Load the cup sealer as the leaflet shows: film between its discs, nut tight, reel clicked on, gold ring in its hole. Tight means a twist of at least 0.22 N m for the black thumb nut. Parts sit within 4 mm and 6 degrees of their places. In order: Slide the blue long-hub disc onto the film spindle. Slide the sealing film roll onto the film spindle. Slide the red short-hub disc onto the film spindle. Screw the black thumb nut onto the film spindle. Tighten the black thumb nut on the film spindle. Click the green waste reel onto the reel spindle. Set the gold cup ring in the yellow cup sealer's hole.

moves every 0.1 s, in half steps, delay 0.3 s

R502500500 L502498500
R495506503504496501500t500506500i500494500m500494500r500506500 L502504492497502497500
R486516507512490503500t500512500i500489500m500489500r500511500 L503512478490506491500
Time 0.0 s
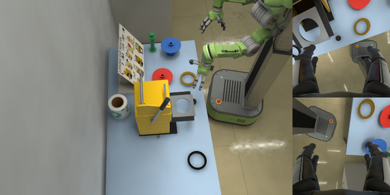C561 R585847567495599489401494484126t518426647i518574647m482574647r482426647e655811600 L555847472490599502534502594126t518574647i518426647m482426647r482574647e625816501

R470534511523480506500t500511500i500489500m500489500r500511500 L502522457480514483500
R453552515537470507500t500509499i500491499m500491499r500509499 L502532433469522474500
R439558514549460510500t500501501i500494501m500494501r500506501 L502536416463530466500
R432554510553454511500t500515503i500474502m500474502r500526502 L499532409458538461500
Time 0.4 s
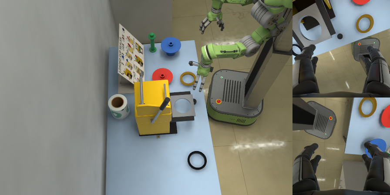C561 R582851568494600498403494476110t518437647i518563647m482563647r482437647e653812599 L556850467497600494539506592126t518574647i518426647m482426647r482574647e623815500

R433546506553450511500t500498500i500499500m500499500r500501500 L497520411459540457500
R434534502553448511500t500499498 L494510414459542455500
R435522498553448511500t500495498 L491498420461544456500
R435514498553448509500 L487488425462544454500e470500495
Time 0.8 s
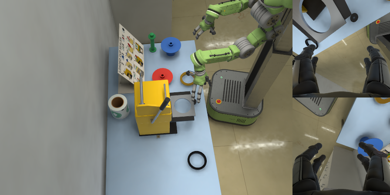C561 R565864572481591536420506441090t518444648i518550648m482550648r482450648e643814592 L556857444522589461568514572126t518574647i518426647m482426647r482574647e614815497

R434506511554450507500 L482476430464544454500e474496496
R430500526556452506500 L478466429464544454500
R430498549557456504500 L476454428464544454500
R433494572559462502500 L478442429462542452500
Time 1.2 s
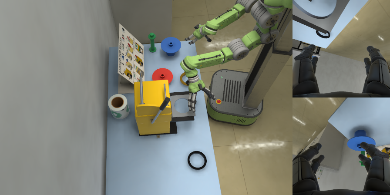C561 R549866573459571558445532423100t518442647i518557647m482557647r482443647e636815585 L553853426532565431590501543126t518574647i518426647m482426647r482574647e606815495

R441496591560466498500e496514516 L481430427462540452500
R450498603559470494500e501514523 L483420426461536449500
R461502610558474489500e504516528 L487412427461534449500
R469506610559474486500e507518529 L490408432459530447500
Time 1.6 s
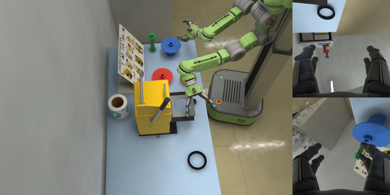C561 R534865590442543569467565432100t518442647i518558647m482558647r482442647e633818586 L548840409526533409595474518126t518574647i518426647m482426647r482574647e604815494

R476514607561474478500e511518530 L490406438460528443500
R486524601560474472500e512518528 L488412448461524441500
R496538594558474467500e514516528 L486418455461522439500
R504546583555474462500e517516525 L484426465464518438500
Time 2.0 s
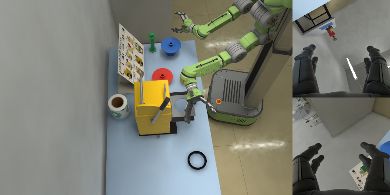C561 R527866610434523572485590458100t518442647i518558647m482558647r482442647e634822592 L545822396514502401583445510126t518574647i518426647m482426647r482574647e605816492

R515558574553474459500e517514523 L482438471465516434500
R525568568550474457500 L481450477467514432500
R533576559544472453500 L482462481469510433500
R539584553541472450500 L481472483470508431500
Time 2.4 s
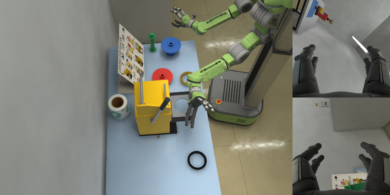C561 R527877630424514564521598504100t518442647i518558647m482558647r482442647e637825597 L539804386491472404545413521126t518574647i518426647m482426647r482574647e608816489

R542586547537472449500 L483484484473508432500
R538586546531470448500 L486496482476508430500
R535578550516470452500 L490508483480510429500
R531564557498470458500 L493514486487514433500
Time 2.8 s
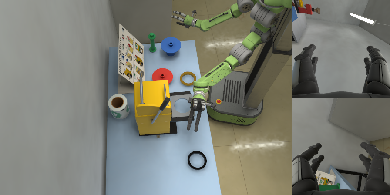C561 R534896641419525553550577539100t518442647i518558647m482558647r482442647e641828601 L534799383468464412499408539126t518574647i518426647m482426647r482574647e612816488

R530544553487478468500 L497508495494516447500
R531524541487486478500 L502496509500516467500
R528508529489488485500 L502488517503514480500
R522500526490488489500 L500484516504514484500
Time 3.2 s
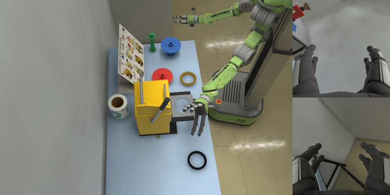C561 R539908650420546538560563550100t518442647i518558647m482558647r482442647e646832603 L531802380448474419467418547126t518574647i518426647m482426647r482574647e616815488

R521502524490488491500 L501484515504514484500
R527502525492486492500 L503482521504516483500
R558502531502478490500e500504502 L510464552504524474500e528492527
R590502536515468491500e524506487 L521444583505534464500e536494538
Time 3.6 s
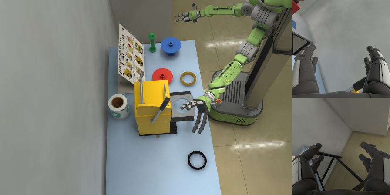C561 R544910655421556527561561551100t518442647i518558647m482558647r482442647e651838602 L531800384437484424460422549126t518574647i518426647m482426647r482574647e620813490

R609504533525468498500e530512470 L536440597498534456500
R617506527532476504500e517508480 L544450599490530450500e525506531
R621504517537484507500e510494484 L538464590485526445500e511512513
R621500509543492510500 L525480574484526440500
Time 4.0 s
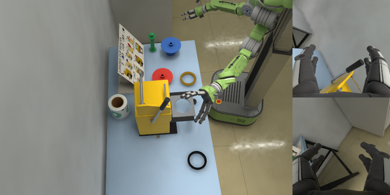C561 R565911663419557516550551570100t518442647i518558647m482558647r482442647e655839599 L535790402420507441451436559126t518574647i518426647m482426647r482574647e627811498

R619494500551500510500 L505492555483528436500
R614486497555504511500 L491498539481528436500
R596478497555508509500e478510439 L488494526482524440500
R575476496550510508500e486508464 L489490518484520449500e430512423
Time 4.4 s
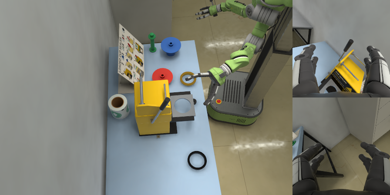C561 R591909665414543528542527587100t518442647i518558647m482558647r482442647e657837588 L539787418420537453442470576126t518574647i518426647m482426647r482574647e627809499

R548482495534510504500e483496486 L493488511486514464500e438518435
R525488498520508503500 L498490501491508477500e466494469
R510498500510504502500 L501498502
hold
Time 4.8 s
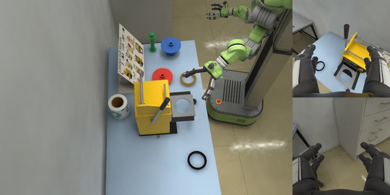C561 R604904665414528543546503589100t518442647i518558647m482558647r482442647e652837580 L537786421429555457446497584126t518574647i518426647m482426647r482574647e616808487

hold
R502500500498500500500
hold
hold
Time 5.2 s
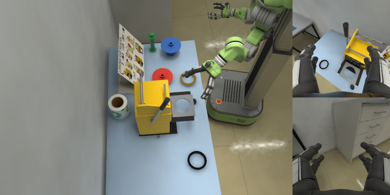C561 R606903665415525546547499588100t518442647i518558647m482558647r482442647e651837580 L537786421431558458448500585126t518574647i518426647m482426647r482574647e615807486

hold
B501505502
B504513507
B507523512
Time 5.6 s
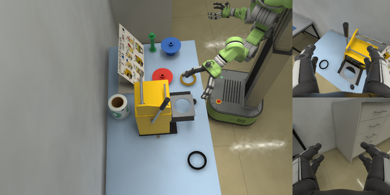C561 R606903665415525546547500588100t518442647i518558647m482558647r482442647e651837579 L537786421431558458448500585126t518574647i518426647m482426647r482574647e615807486

L496506491500500498500 B509532516
B511540519
B513547523
B514552526
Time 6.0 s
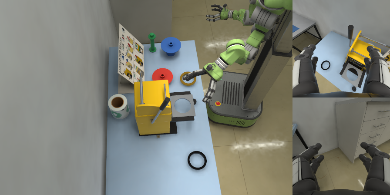C561 R596904653413525542544500590100t518442647i518558647m482558647r482442647e646837571 L537785407433558454444500583126t518574647i518426647m482426647r482574647e612807476

B515556528
B515558529
B516560530
B515558530
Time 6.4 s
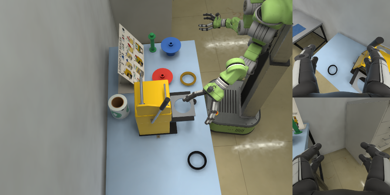C561 R578903630410525536537500593100t518442647i518558647m482558647r482442647e633837549 L537786380436559450439500579126t518574647i518426647m482426647r482574647e607807452

B515557529
B514553526
B513548524
B511541521
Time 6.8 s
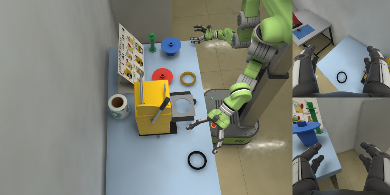C561 R557903594407525527528500596100t518442647i518558647m482558647r482442647e621837523 L541786341441559444431500572126t518574647i518426647m482426647r482574647e603807424

B510534517
B508525512
B505517508
B502507504
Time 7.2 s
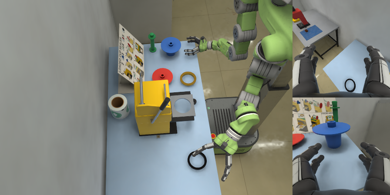C561 R546903572406525522522499597100t518442647i518558647m482558647r482442647e613837504 L545786318445559441427500568126t518574647i518426647m482426647r482574647e602807404

hold
hold
hold
hold
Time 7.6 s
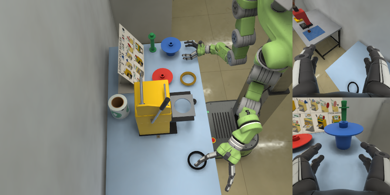C561 R544903569405525521521500598100t518442647i518558647m482558647r482442647e612837499 L546786315445559440426500567126t518574647i518426647m482426647r482574647e602807399

hold
hold
hold
hold
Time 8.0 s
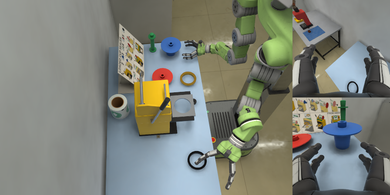C561 R544903569405525521521500598100t518442647i518558647m482558647r482442647e612837499 L546786316445559440426500567126t518574647i518426647m482426647r482574647e602807399

hold
R490504506500502500500t500506500i500496500m500496500r500504500
R475508508
R460512513498502500500i500496500m500496500r500504500
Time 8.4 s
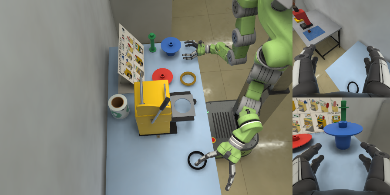C561 R544903569406525521522500598100t518442647i518558647m482558647r482442647e612837499 L546786315445559440426500567126t518574647i518426647m482426647r482574647e602807399

R448514518498504500500t500502500i500495500m500495500r500505500
R444516517t500515500i500476499m500476499r500524499
R445516515t500501500i500499500m500499500r500501500
R447514514
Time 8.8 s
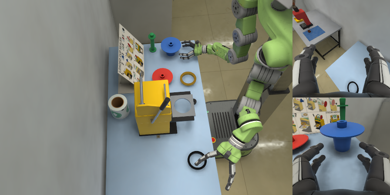C561 R536906571406525522523500597090t518448647i518553647m482553647r482447647e614838504 L546786315445559440426500567126t518574647i518426647m482426647r482574647e602807399

R452512513
R462510511
R473508510t500499500
R482504506
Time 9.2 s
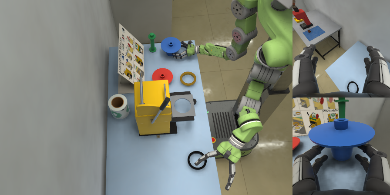C561 R524909574406525523524500597085t518449647i518550647m482550647r482450647e612840514 L546786316445559440426500567126t518574647i518426647m482426647r482574647e602807399

R491502502
R496500501
R500500500
hold
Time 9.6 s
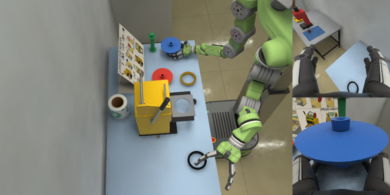C561 R519910576406526523524500597087t518448647i518552647m482551647r482449647e610840517 L546786315445559440426500567126t518574647i518426647m482426647r482574647e602807399

hold
Rt500504500i500498500m500498500r500502500
Rt500509500i500492500m500492500r500508500
Rt500512500i500489500m500489500r500511500
Ri500488500m500489500r500512500
Rt500505500i500501500m500500499r500505500
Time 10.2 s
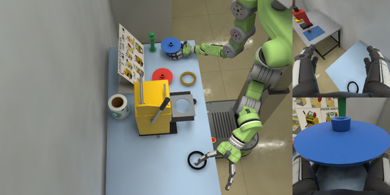C561 R519910576406526523524500597081t518452647i518549647m482549647r482451647e610840517 L546786315445559440426500567126t518574647i518426647m482426647r482574647e602807399

Rt500493500i500499500m500499500r500501500
Rt500508499i500478497m500478497r500521497
Rt500525494i500456488m500457488r500542487
Rt500537489i500445478m500445478r500555476
hold
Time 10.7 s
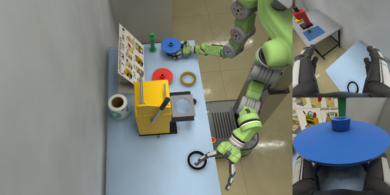C561 R519910576406526523524500597070t518457647i518543647m482542647r482458647e610840517 L546786315445559440426500567126t518574647i518426647m482426647r482574647e602807399

Rt500534490
Rm500447479r500554477
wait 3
R502490500
R502478500
R498460500502498500500
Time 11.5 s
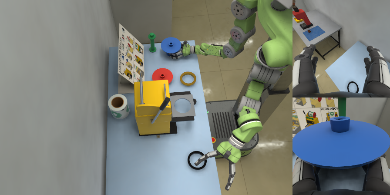C561 R519910576406526523524500597066t519459646i518541646m482541646r482460646e610840517 L546786315445559440426500567126t518574647i518426647m482426647r482574647e602807399

R494448492504496499500
R483442477507486498500
R470442462512476495500
R454450445516466492500
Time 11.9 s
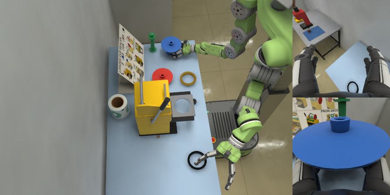C561 R518905575406527522523500597066t519459646i518541646m482541646r482460646e614839513 L545786316445559440426500567126t518574647i518426647m482426647r482574647e602807399

R445456431521458489500
R439458428522454487500
R440458426522452487500
R442452426524456485500
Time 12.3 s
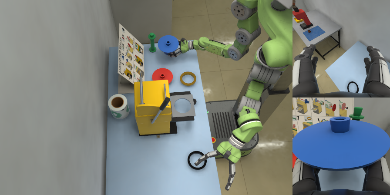C561 R510894564405531506502489599066t519459646i518541646m482541646r482460646e616837512 L546786315445559440426500567126t518574647i518426647m482426647r482574647e602807399

R448446428527460484500
R453434431531464481500
R458424436534470479500
R462416437536474478500
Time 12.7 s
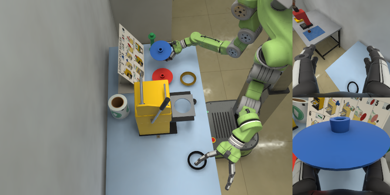C561 R496884545413545480465471589066t519459646i518541646m482541646r482460646e613835517 L545786316446559440426500567126t518574647i518426647m482426647r482574647e602807399

R466414438538476478500
R465414440540478479500
R465412440538478478500
R464412438539478476500
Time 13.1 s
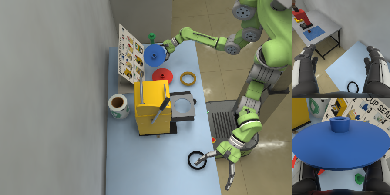C561 R488870533425563479444458572066t519459646i518541646m482541646r482460646e607831520 L546786315445559440426500567126t518574647i518426647m482426647r482574647e602807399

R464414438541478477500
R464416438539478476500
R466414436539478476500
R466414436539478476500
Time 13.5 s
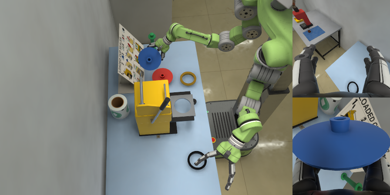C561 R481852520440579490427450546066t519459646i518541646m482541646r482460646e590823520 L545786316445559440426500567126t518574647i518426647m482426647r482574647e602807399

R466416436539478476500
R468420439536480478500
R473426440531482481500
R482444446524486485500
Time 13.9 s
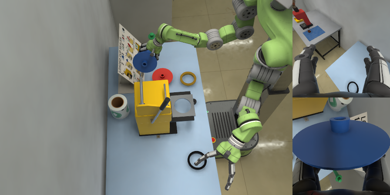C561 R473835506455589508413455518066t519459646i518541646m482541646r482460646e568809511 L545786315445559440426500567126t518574647i518426647m482426647r482574647e602807399

R491460453516490492500
R497480468
R502492484
R503496495
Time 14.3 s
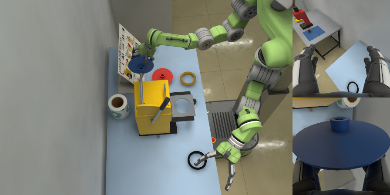C561 R468822494466591524406465498066t519459646i518541646m482541646r482460646e556795501 L545786315446559440426500567126t518574647i518426647m482426647r482574647e602807399

hold
hold
hold
hold
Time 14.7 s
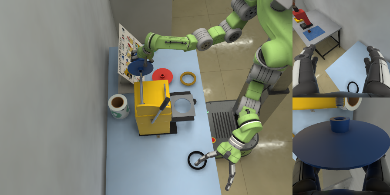C561 R467820490466591525406466496066t519459646i518541646m482541646r482460646e556794499 L546786315445559440426500567126t518574647i518426647m482426647r482574647e602807399

hold
R505496503
hold
R505494503
hold
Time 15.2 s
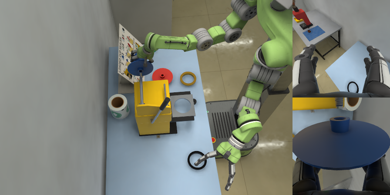C561 R467820490466591525406465496066t519459646i518541646m482541646r482460646e556794499 L545786315445559440426500567126t518574647i518426647m482426647r482574647e602807399

hold
hold
R502496499
R503496495500500500500
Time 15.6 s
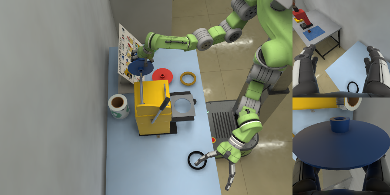C561 R468820490466591525406465496066t519459646i518541646m482541646r482460646e556794500 L545786315445559440426500567126t518574647i518426647m482426647r482574647e602807399

R502496492
R502496490502500500500
R502498490
R502498490
R502496490500502500500
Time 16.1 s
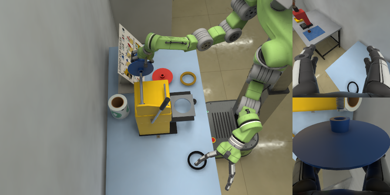C561 R467820488466590526406465496066t519459646i518541646m482541646r482460646e555793498 L545786315445559440426500567126t518574647i518426647m482426647r482574647e602807399

R504494491
R504496491
R504496491
R504496491
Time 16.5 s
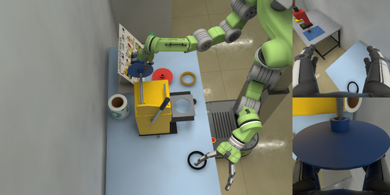C561 R467820486466590527406466497066t519459646i518541646m482541646r482460646e555793497 L545786315445559440426500567126t518574647i518426647m482426647r482574647e602807399

R504496491
R502496490
R502496490
R504496491
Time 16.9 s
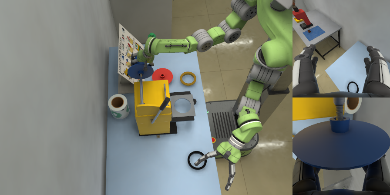C561 R468820484466590527406466497066t519459646i518541646m482541646r482460646e555792496 L546786315445559440426500567126t518574647i518426647m482426647r482574647e602807399

R504496491
R504496491
R504496491
R504496491
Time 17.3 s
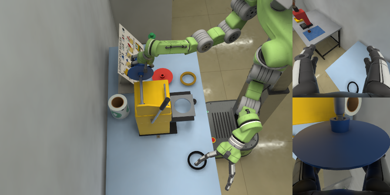C561 R468820481466590527406466497066t519459646i518541646m482541646r482460646e555791494 L545786315445559440426500567126t518574647i518426647m482426647r482574647e602807399

R502496490
R502496492
R503496497
hold
